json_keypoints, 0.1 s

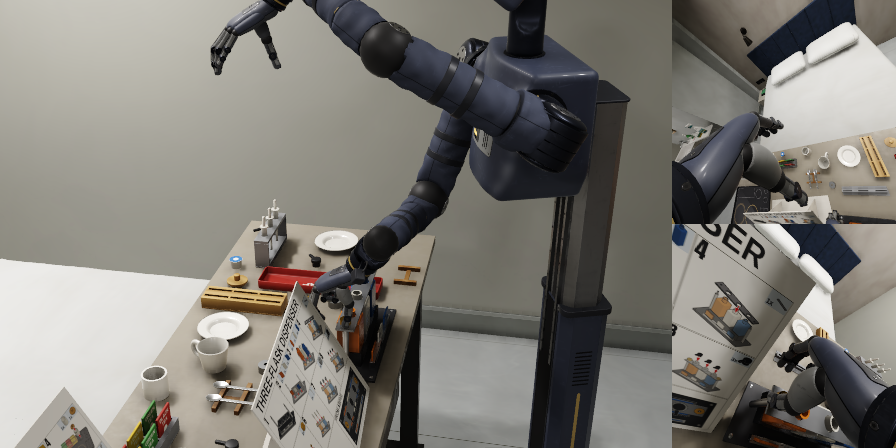R 448 36 145, 0 0 -100, 91 -42 0, 40, tips 17 17 125, 24 72 125, 6 72 125, -10 41 66, -22 40 59. L 590 -108 677, 0 0 -100, -100 0 0, 96, tips 15 12 123, 21 -106 124, 4 -106 125, -13 -107 122, -28 -104 102. Base. Camera 625 1643 1183, -11 -89 -45, -99 13 -2
{"right": {"points": [447.8, 36.5, 265.0, 421.0, 49.2, 144.9, 475.4, 23.7, 145.1], "thumb": [16.8, 16.8, 125.0], "index": [23.5, 71.7, 125.3], "middle": [5.9, 72.1, 125.2], "ring": [-10.0, 40.8, 65.7], "little": [-21.9, 39.6, 59.1]}, "left": {"points": [590.2, -107.8, 796.5, 532.3, -107.9, 676.5, 648.3, -107.8, 676.5], "thumb": [15.0, 12.0, 123.1], "index": [21.1, -105.7, 124.2], "middle": [4.0, -106.2, 125.3], "ring": [-12.6, -106.9, 121.5], "little": [-28.2, -104.4, 102.2]}, "base": [0.0, 0.0, 0.000]}

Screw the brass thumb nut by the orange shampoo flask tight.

{"right": {"points": [453.1, 21.3, 264.8, 429.8, 32.4, 144.7, 477.4, 10.1, 144.9], "thumb": [14.8, 24.9, 124.0], "index": [23.5, 71.8, 125.3], "middle": [5.9, 72.2, 125.2], "ring": [-10.0, 40.3, 65.8], "little": [-21.3, 39.6, 59.6]}, "left": {"points": [590.6, -109.3, 796.1, 532.6, -109.3, 676.1, 648.6, -109.2, 676.1]}, "base": [0.2, 0.0, 0.000]}
